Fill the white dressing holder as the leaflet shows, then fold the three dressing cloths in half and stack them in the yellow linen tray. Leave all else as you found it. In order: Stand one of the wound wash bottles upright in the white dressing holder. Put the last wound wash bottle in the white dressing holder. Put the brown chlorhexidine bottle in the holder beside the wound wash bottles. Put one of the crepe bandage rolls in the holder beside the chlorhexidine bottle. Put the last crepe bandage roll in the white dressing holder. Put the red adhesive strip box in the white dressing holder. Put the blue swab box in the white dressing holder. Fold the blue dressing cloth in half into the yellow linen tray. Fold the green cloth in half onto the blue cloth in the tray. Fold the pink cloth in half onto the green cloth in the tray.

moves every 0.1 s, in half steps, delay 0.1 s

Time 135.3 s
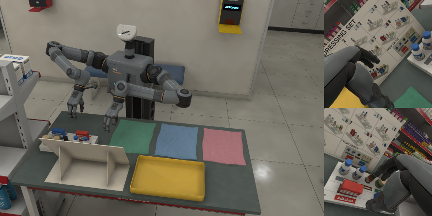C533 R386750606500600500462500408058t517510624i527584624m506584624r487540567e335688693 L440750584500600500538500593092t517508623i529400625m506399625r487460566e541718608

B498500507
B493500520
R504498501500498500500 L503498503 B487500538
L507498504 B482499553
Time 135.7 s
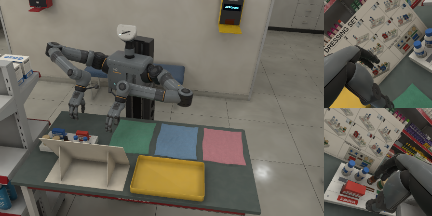C533 R390751605500600500465500406058t517510624i527584624m506584624r487540567e336688691 L444750585500600500535500594092t517508623i529400625m506399625r487460566e543718611

B479499563
B476498568
R500500500 B476498568
L499498502 B477499564
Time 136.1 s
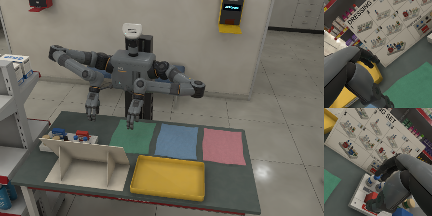C533 R416750603500600500485500401058t517510624i527584624m506584624r487540567e344688678 L473750594500600500516500599092t517508623i529400625m506399625r487460566e563718636

B480499554
B484499544
B490499531
R497502497 L497502497 B496500513
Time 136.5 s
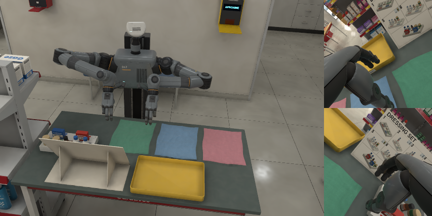C533 R436750605500600500501500400058t517510624i527584624m506584624r487540567e354688666 L494750606500600500500500600092t517508623i529400625m506399625r487460566e577718664

R494502498 L495502496 B499500505
R494502498 B500500507
B500500517
B500500527
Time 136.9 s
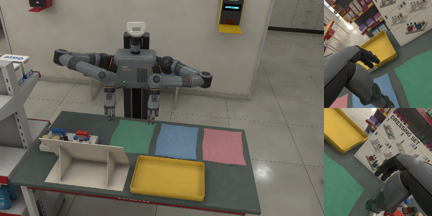C533 R438750605500600500503500400058t517510624i527584624m506584624r487540567e356688665 L496750606500600500497500600092t517508623i529400625m506399625r487460566e579718669

B500500536
R506500499 B500500542
B500500547
L502500501 B500500553
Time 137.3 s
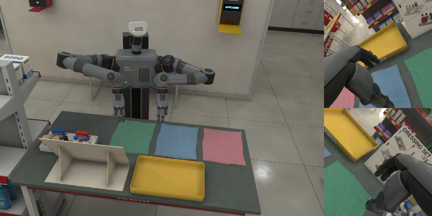C533 R453750603500600500514500401058t517510624i527584624m506584624r487540567e363688654 L510750611500600500486500599092t517508623i529400625m506399625r487460566e584718680

B500500559
B500500565
B500500569
B500500573
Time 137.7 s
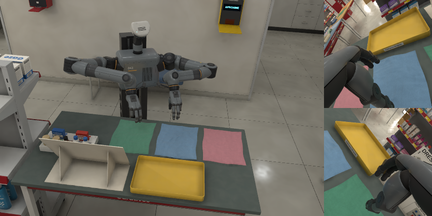C533 R477750603500600500532500405058t517510624i527584624m506584624r487540567e378688638 L531750622500600500468500595092t517508623i529400625m506399625r487460566e591718703

B500500577
B500500580
R502500501 B500500582
B500500583
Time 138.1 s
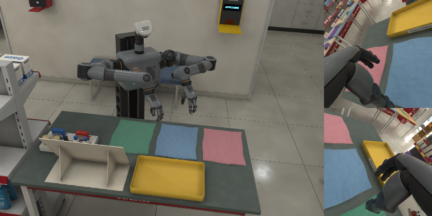C533 R506750610500600500553500415058t517510624i527584624m506584624r487540567e402688621 L555750640500600500447500585092t517508623i529400625m506399625r487460566e595718732

B500500584
B500500584
B500500582
B500500581
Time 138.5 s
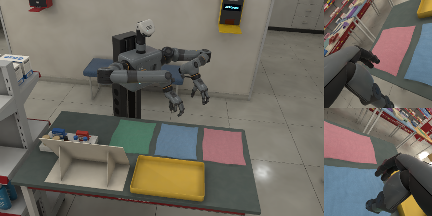C533 R535750624500600500573500432058t517510624i527584624m506584624r487540567e432688609 L575750666500600500428500569092t517508623i529400625m506399625r487460566e590718765

B500500578
B500500574
B500499571
B500499566
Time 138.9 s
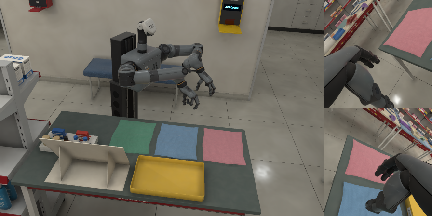C533 R558750644500600500587500450058t517510624i527584624m506584624r487540567e461688604 L587750694500600500414500550092t517508623i529400625m506399625r487460566e578718794

B500499561
B500499554
R498498499 B500499547
B501499540
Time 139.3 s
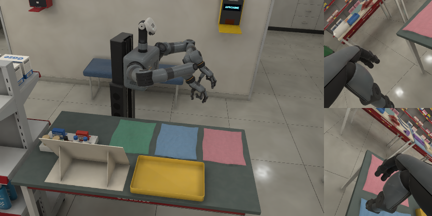C533 R572750662500600500594500467058t517510624i527584624m506584624r487540567e485688606 L591750717500600500406500534092t517508623i529400625m506399625r487460566e564718815

B501499534
L500500497 B500499528
R498500499 B500499520
B500499511
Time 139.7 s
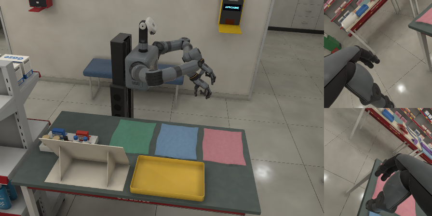C533 R579750673500600500597500476058t517510624i527584624m506584624r487540567e498688609 L592750729500600500403500524092t517508623i529400625m506399625r487460566e555718825

R498500496 L500498497 B501499504
B506499501
B515499499
B526499501
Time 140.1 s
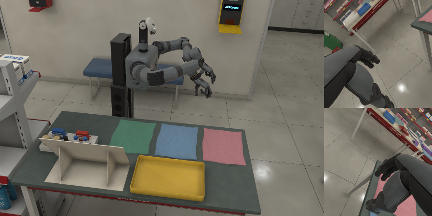C533 R580750673500600500597500477058t517510624i527584624m506584624r487540567e501688610 L593750729500600500403500524092t517508623i529400625m506399625r487460566e554718826

B536500505
B545500508
B552500507
B558501506
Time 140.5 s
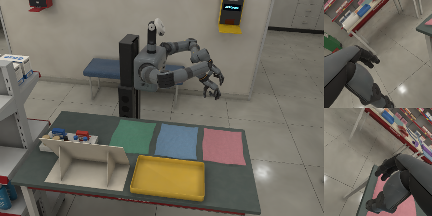C533 R596750669500600500597500477058t517510624i527584624m506584624r487540567e515688606 L610750725500600500403500524092t517508623i529400625m506399625r487460566e569718822

B562501506
B566501505
B568501503
B568501503
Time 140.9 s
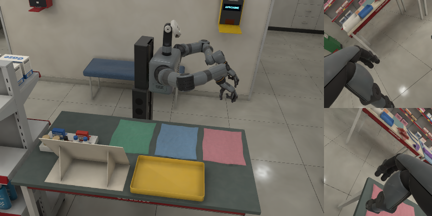C533 R624750663500600500597500477058t517510624i527584624m506584624r487540567e541688600 L637750719500600500403500523092t517508623i529400625m506399625r487460566e594718816

B565501502
B561501502
B557501501
B550501500
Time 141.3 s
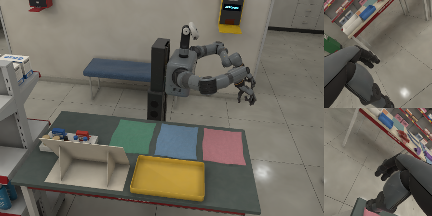C533 R652750657500600500598500478058t517510624i527584624m506584624r487540567e570688593 L665750714500600500403500523092t517508623i529400625m506399625r487460566e622718810

B541501499
B533501499
B524501498
B514501498
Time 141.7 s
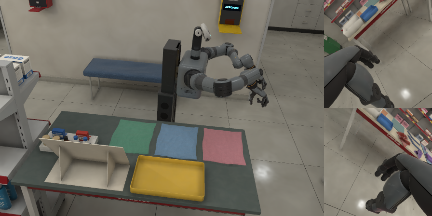C533 R669750654500600500598500478058t517510624i527584624m506584624r487540567e589688589 L682750710500600500403500522092t517508623i529400625m506399625r487460566e640718806

B504501497
B500501493
B499501487
B500501480
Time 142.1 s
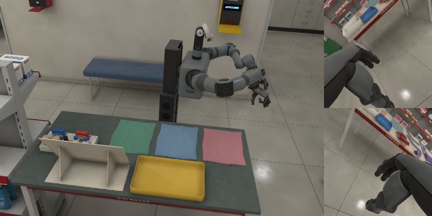C533 R670750652500600500597500477058t517510624i527584624m506584624r487540567e592688588 L683750708500600500403500524092t517508623i529400625m506399625r487460566e644718805

L503502497 B500501473
B500501466
R498500499500502500500 B500501459
B500501454
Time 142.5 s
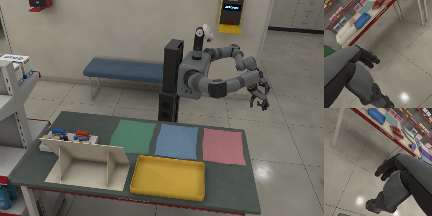C533 R663750640500600500594500466058t517510624i527584624m506584624r487540567e578688585 L683750695500600500406500534092t517508623i529400625m506399625r487460566e654718795

B500501449
B500501443
R498500499 L500500497 B501501439
B501501433
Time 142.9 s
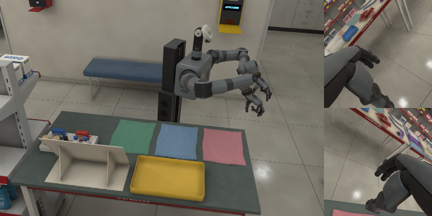C533 R652750626500600500588500453058t517510624i527584624m506584624r487540567e563688583 L679750676500600500412500547092t517508623i529400625m506399625r487460566e663718782

B500501429
B500501424
B500501422
R498500499 B500501420
